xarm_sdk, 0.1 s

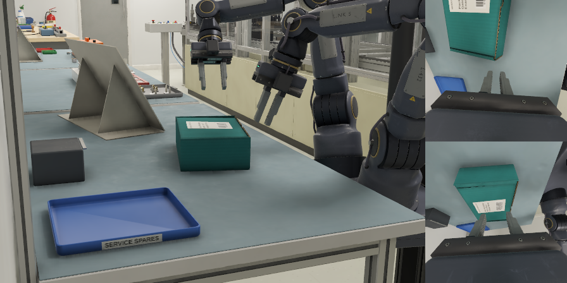R 435 -135 172, 1 58 -82, -100 2 0, 45. L 359 121 130, 36 -1 -93, -93 2 -36, 16. Base. Camera 670 1343 397, -15 -96 -25, -99 15 0
right.set_servo_cartesian([434.5, -134.6, 171.7, -179.9, 35.2, -91.3])
right.set_gripper_position(348)
left.set_servo_cartesian([359.1, 120.5, 130.2, -159.0, -0.1, -91.3])
left.set_gripper_position(124)
base.move(0.0, 0.0, 0.0)

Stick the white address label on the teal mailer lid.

right.set_servo_cartesian([438.8, -172.2, 186.0, -180.2, 35.2, -91.5])
right.set_gripper_position(657)
left.set_servo_cartesian([382.6, 171.7, 142.0, -169.3, 0.0, -91.3])
left.set_gripper_position(433)
base.move(-0.1, 0.1, 0.0)
